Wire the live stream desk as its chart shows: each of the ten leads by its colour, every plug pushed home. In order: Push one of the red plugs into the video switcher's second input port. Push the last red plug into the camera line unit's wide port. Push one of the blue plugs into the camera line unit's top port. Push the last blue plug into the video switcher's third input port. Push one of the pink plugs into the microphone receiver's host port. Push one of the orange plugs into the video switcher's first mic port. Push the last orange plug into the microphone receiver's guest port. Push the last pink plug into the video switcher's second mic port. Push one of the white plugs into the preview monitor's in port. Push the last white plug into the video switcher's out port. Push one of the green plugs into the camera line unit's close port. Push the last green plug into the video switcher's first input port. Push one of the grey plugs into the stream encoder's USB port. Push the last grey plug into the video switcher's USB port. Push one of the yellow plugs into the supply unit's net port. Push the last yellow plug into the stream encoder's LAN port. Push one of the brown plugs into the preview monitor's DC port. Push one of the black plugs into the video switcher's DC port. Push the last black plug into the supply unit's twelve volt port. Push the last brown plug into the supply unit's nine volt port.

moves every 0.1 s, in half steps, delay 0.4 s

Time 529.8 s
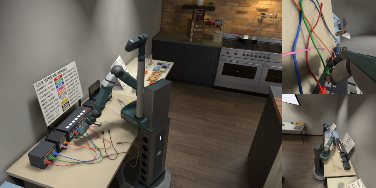C529 R395793596441579518470499405005t515533624i516563625m506545563e470674641

R487500505
R489500504502502500500
R489500506507498497500
R489498506513496493500
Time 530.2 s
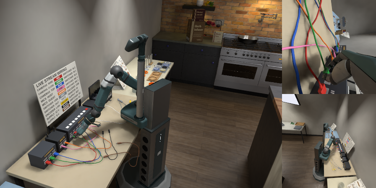C529 R392793598440578518469498405005t515533624i516563625m506545563e469675641

R491498504513494493500
R491498504
R493500503496502503500
R493502505485508507500
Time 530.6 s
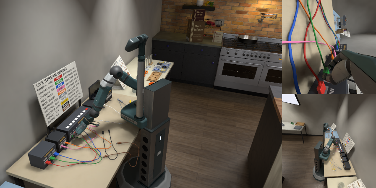C529 R390793599440578520469501405005t516533624i516563625m506545563e468675642

R493502505481510510500
R493502505481510510500
R491502506493504503500
R487500507504498499500
